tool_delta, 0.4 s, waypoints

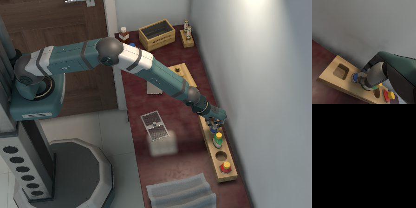R 244 1391 894, 2 100 -8, 100 -2 -2, 6, tips 15 32 124, 15 61 126, 7 45 63. Base. Camera 2255, 0 81 59, 100 0 0

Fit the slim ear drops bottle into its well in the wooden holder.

R505495486500500499523t500483500i500518500m500499505 B500500500
